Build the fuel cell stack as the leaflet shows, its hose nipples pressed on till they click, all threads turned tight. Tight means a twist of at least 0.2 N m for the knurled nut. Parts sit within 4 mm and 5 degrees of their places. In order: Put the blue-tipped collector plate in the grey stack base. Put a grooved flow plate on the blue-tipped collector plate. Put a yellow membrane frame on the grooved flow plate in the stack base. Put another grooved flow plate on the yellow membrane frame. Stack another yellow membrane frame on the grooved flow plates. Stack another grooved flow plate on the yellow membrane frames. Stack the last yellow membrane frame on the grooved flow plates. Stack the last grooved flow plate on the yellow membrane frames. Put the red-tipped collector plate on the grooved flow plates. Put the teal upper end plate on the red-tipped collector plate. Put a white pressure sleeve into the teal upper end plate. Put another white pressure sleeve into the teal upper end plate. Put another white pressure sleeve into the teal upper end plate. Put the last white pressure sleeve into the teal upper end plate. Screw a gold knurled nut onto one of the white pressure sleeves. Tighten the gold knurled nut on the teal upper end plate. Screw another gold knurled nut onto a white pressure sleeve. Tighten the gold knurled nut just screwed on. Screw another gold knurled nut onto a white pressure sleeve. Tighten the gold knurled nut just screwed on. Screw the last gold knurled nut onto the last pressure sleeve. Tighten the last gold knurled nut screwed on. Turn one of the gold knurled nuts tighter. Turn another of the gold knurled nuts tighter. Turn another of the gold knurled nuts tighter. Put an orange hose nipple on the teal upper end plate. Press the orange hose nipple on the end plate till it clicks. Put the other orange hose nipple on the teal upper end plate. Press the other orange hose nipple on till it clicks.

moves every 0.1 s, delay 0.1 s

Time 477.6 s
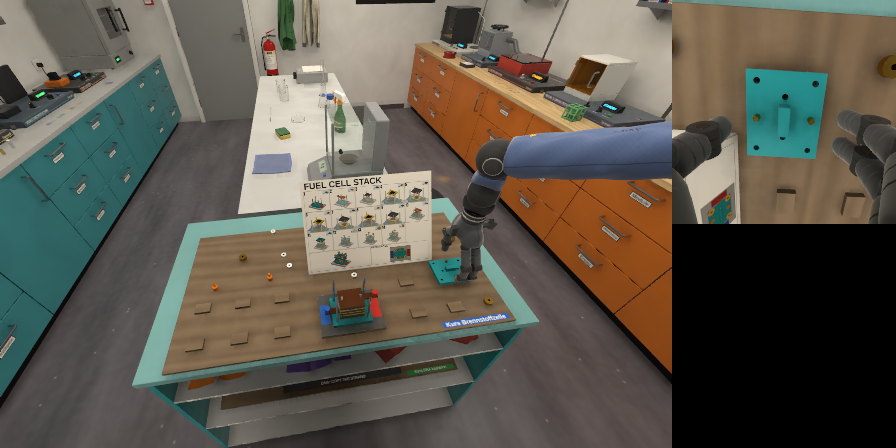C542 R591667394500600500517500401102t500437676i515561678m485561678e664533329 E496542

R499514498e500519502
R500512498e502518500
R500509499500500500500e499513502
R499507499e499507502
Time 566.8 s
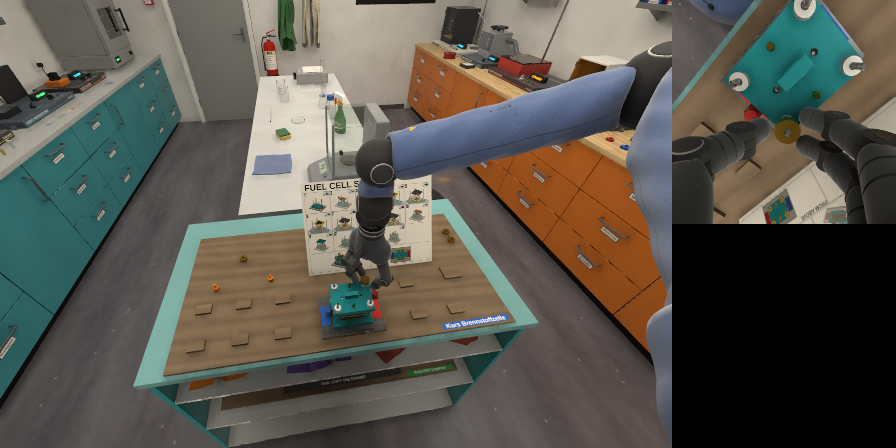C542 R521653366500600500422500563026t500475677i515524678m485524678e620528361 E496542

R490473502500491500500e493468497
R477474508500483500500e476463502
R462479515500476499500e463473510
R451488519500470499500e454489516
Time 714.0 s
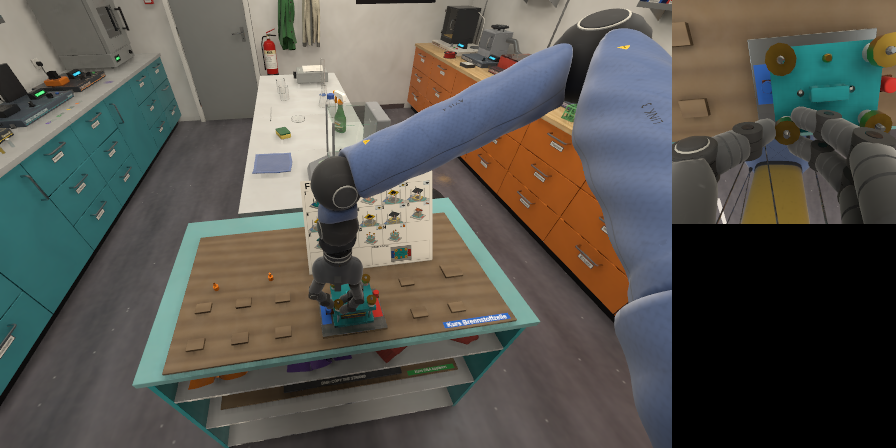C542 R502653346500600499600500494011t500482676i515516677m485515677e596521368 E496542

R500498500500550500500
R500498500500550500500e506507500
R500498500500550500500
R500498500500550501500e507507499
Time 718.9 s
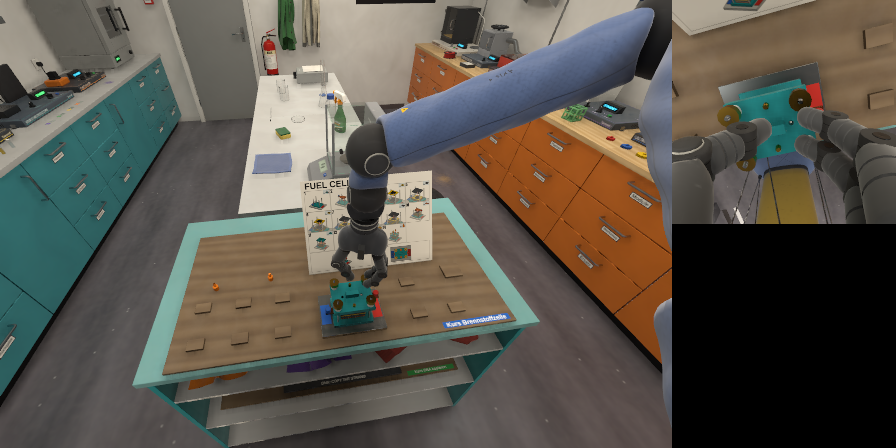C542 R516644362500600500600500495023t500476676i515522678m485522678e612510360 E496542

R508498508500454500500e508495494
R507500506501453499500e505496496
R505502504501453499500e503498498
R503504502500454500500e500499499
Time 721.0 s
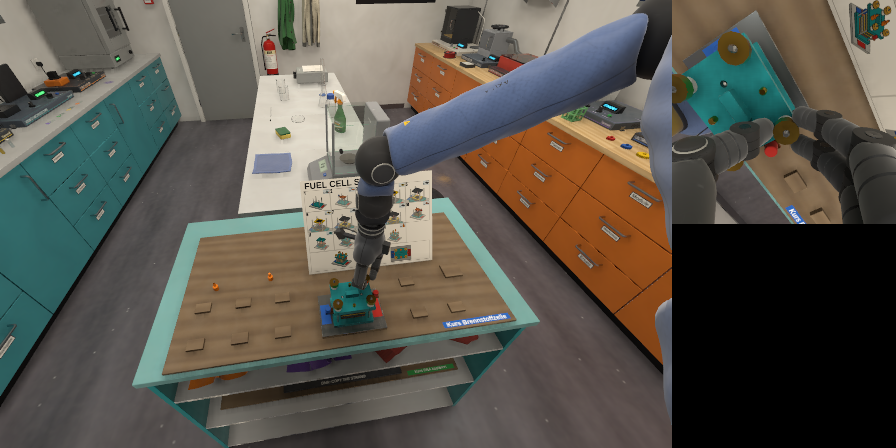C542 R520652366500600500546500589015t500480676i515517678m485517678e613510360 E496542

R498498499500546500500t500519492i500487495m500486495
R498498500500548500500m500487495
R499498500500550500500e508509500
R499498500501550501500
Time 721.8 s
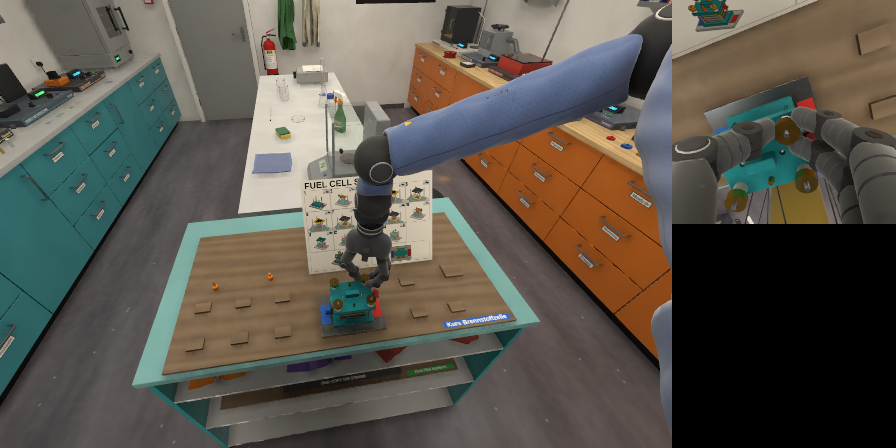C542 R520652366500600500595500468012t500482676i515516678m485515678e615517360 E496542

R500498500500550501500e507510499
R500498500501551501500
R500498499501551500500
R500498499500550500500e504509500
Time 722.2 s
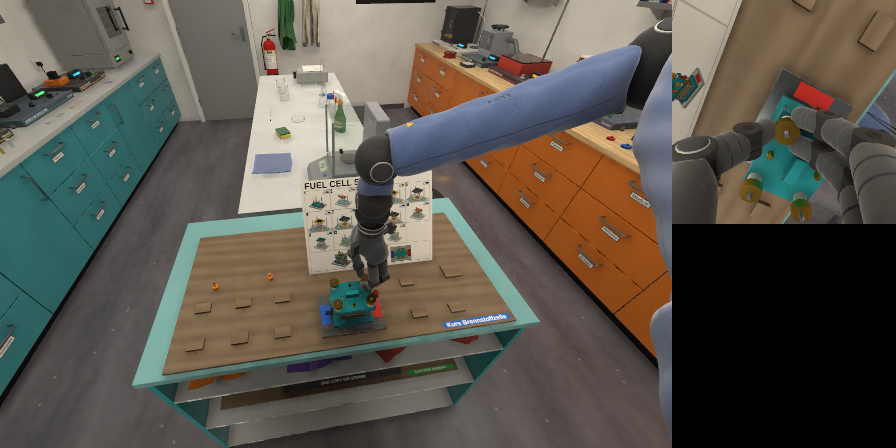C542 R520652367500600501548501412012t500482676i515516678m485515678e617521360 E496542

R500499499500550500500
R500498499500550500500e506507499
R500498499500549501500
R500498499500549500500e506507499
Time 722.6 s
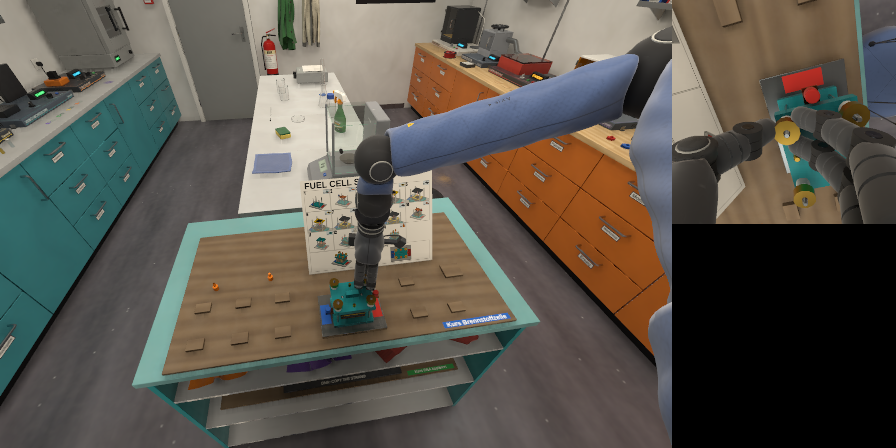C542 R520652367500600500478500403012t500482676i515516678m485515678e618524361 E496542

R500498498500549500500
R500498498500548500500
R500498498501548500500e506507499
R500498498501549500500
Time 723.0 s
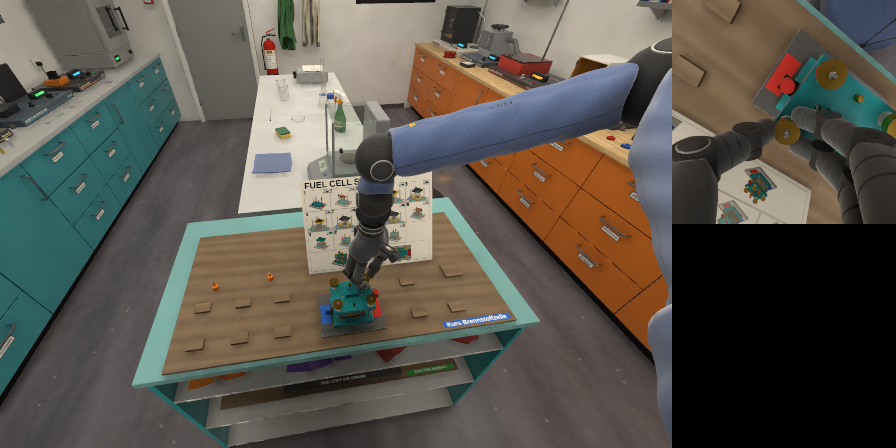C542 R521652367500600500420500441012t500482676i515516678m485516678e620527360 E496542

R499498498500549500500
R499498498500548501500e506508498
R499498498500548500500
R499498498500548500500e504505499
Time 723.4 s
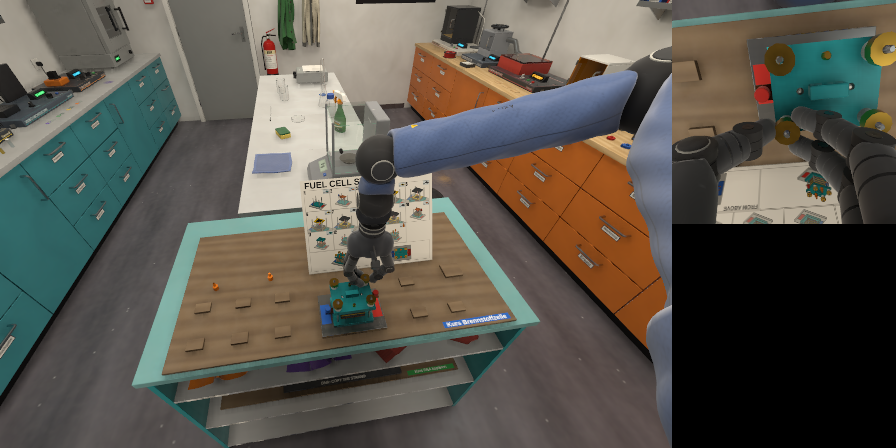C542 R521652366500600500400500507012t500482676i515516678m485516678e621530360 E496542

R499499498500549500500
R499498498500549500500
R499498498500548500500e505507499
R498499499501548500500
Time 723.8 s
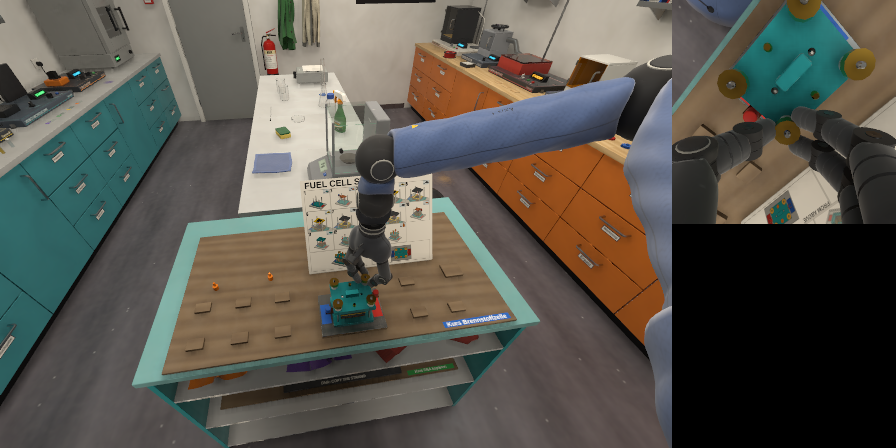C542 R521652366500600499429501571012t500482676i515516678m485515678e622533361 E496542

R498498499501538500500
R499498499500519500500
hold
R499498499500501500500
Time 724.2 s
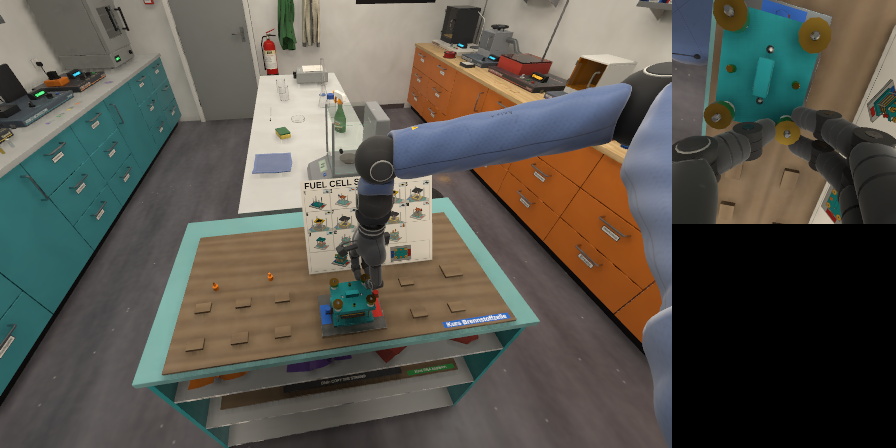C542 R520652366500600499465501594012t500482676i515516678m485515678e622535361 E496542

hold
Rt500515494i500489496m500489496
Rt500508497i500494498m500494498e501496499
Rt500501500i500499500m500499500e500491499
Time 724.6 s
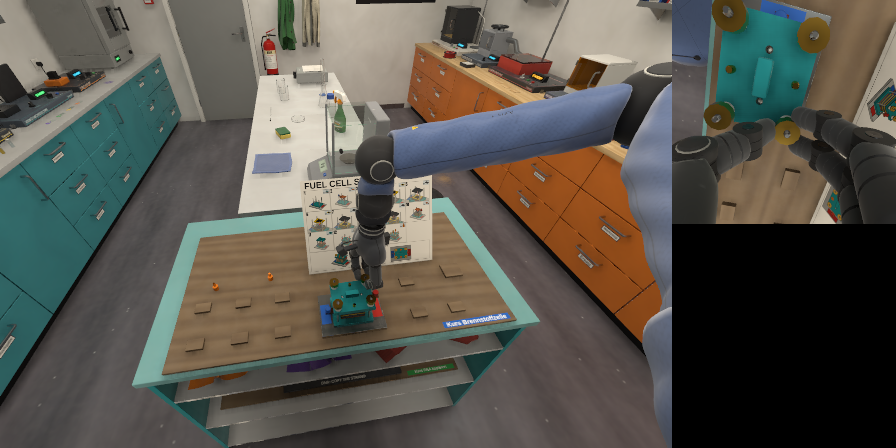C542 R520652366500600499466500594012t500482676i515516678m485516678e622535361 E496542

Rt500499500i500501500m500501500
Rt500498500i500503500m500503500
Rt500497499i500504499m500504499
hold
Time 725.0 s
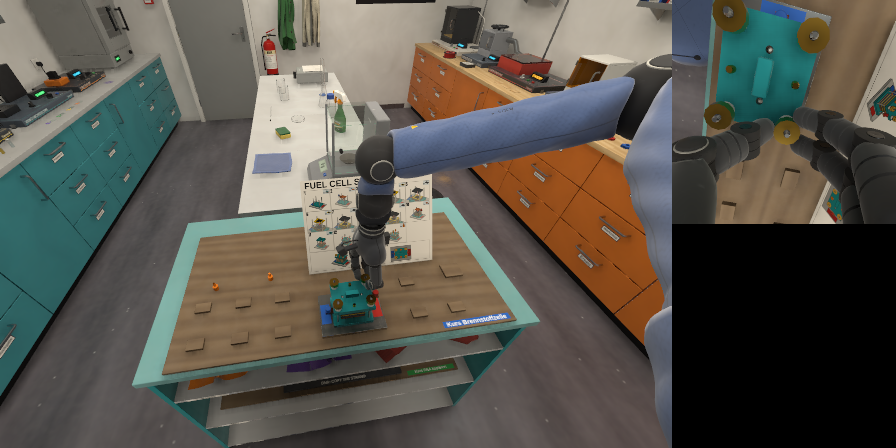C542 R520652366500600499466501594017t500479677i515519678m485518678e622532361 E496542

Ri500502500m500502500
Rt500499500i500502500m500502500
R499498499500496500500e499492499
R499496499500490500500t500499501m500502501e500484498
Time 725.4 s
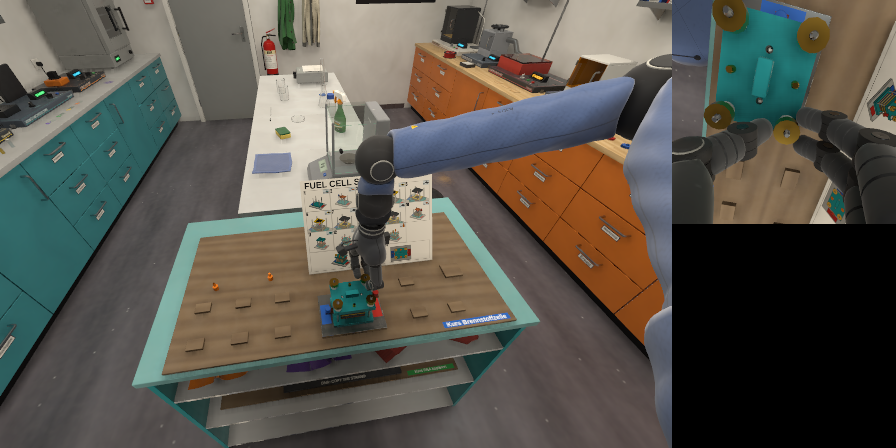C542 R520652366500600499465501594022t500477676i515521678m485521677e622533361 E496542

R499494499500478500500e500487498
R500494499500464499500i500501501e502491498
R500494499500454499500e500492499
R499496499500451499500e501492499
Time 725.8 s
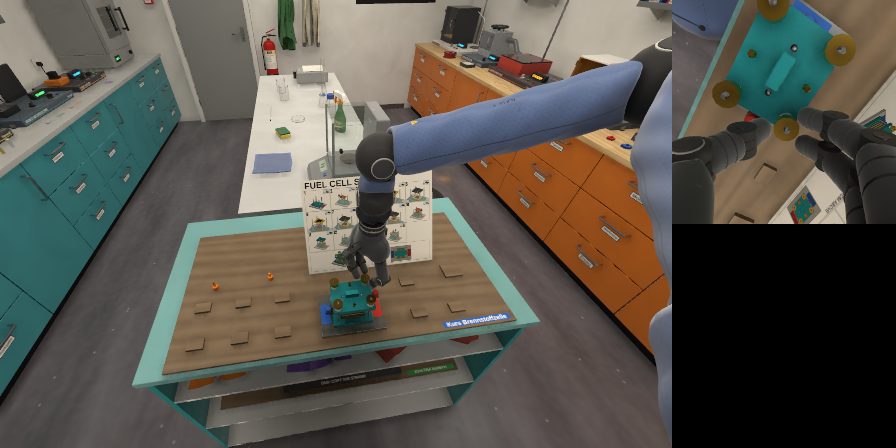C542 R521650366500600500432500573024t500476677i515523678m485523678e621526360 E496542

R499496500500451500500e501493498
R499498500500451500500e501494498
R499498500500450499500
R499499499500450499500
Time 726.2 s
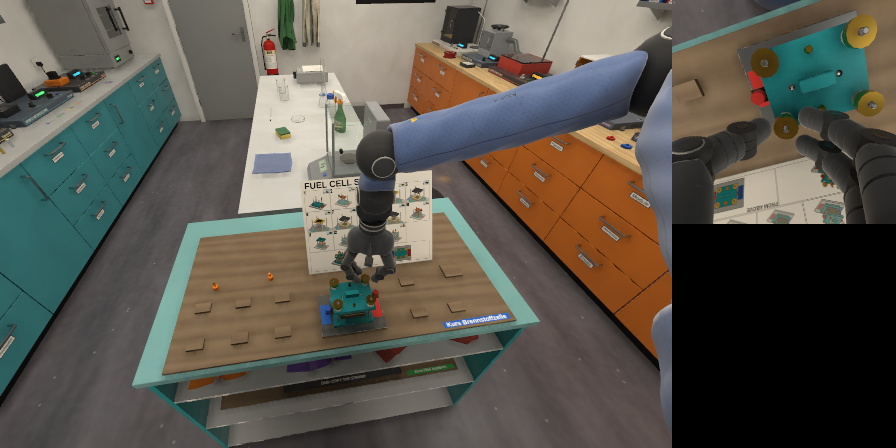C542 R521650366500600500400500510024t500476677i515523678m485523678e620523360 E496542

R499499500500451499500e500494499
R499499500500451500500
R498498499500451500500e498494499
R498498499500451499500
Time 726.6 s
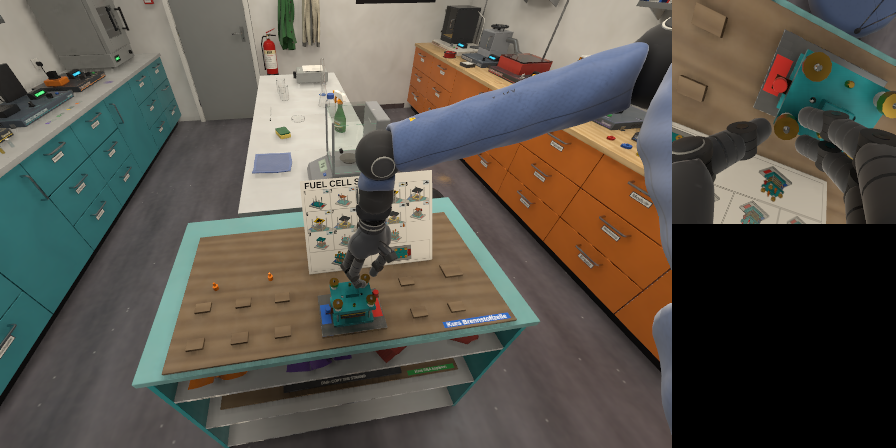C542 R521649367500600500419500441024t500476677i515523678m485523678e618520360 E496542

R498498499500451499500e497493500
R498499499500453500500
R499499499500454500500e504503499
R499499499501453500500
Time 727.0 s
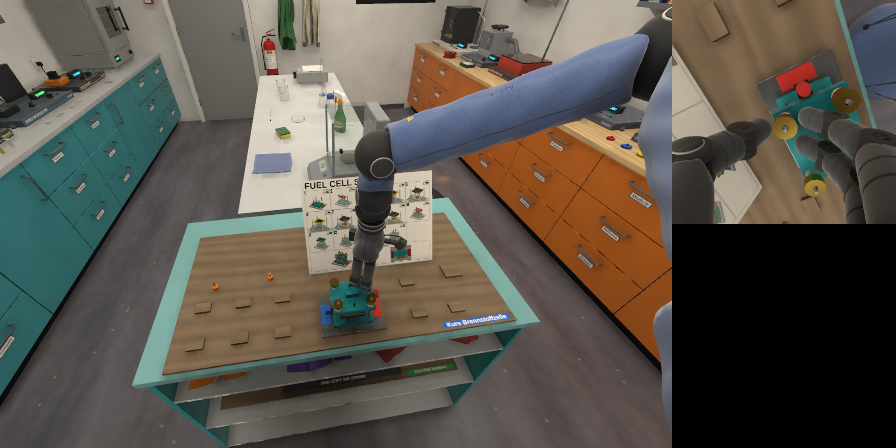C542 R520650367500600500476500403024t500476677i515523678m485523678e617517360 E496542

R498499499501452500500
R498499499500451499500e499493499
R498498498500450499500
R498498498500450499500
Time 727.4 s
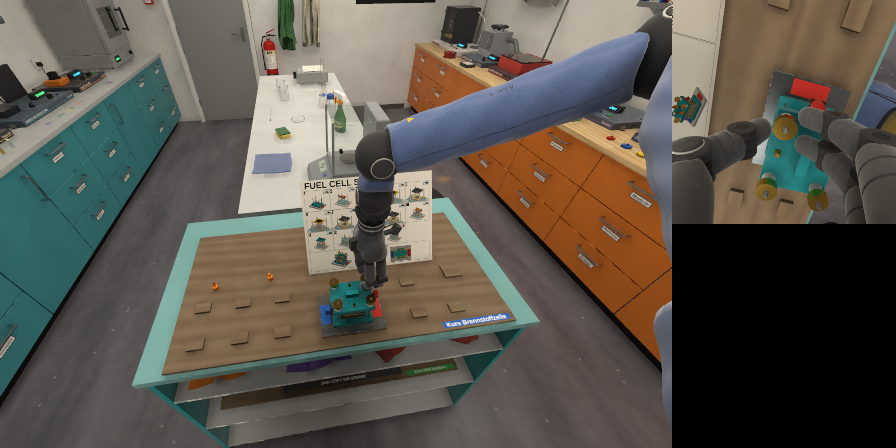C542 R520650367500600500545500411024t500476677i515523678m485523678e616516360 E496542

R499499498500451499500e500493499
R499499499500451500500
R499498498500451500500
R500499498500451499500e498493499
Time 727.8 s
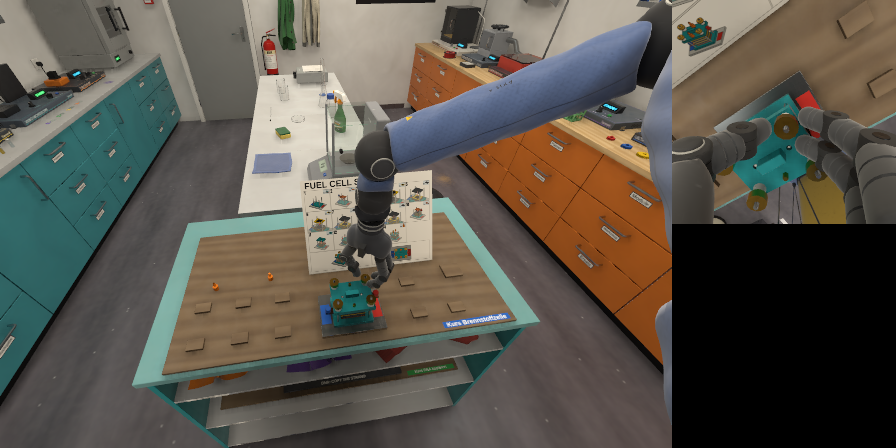C542 R520649366500600500593500463024t500476677i515523678m485523678e615513360 E496542

R499499498500451499500
R498499498500450500500e497493499
R499499498500450500500
R500498499500451500500
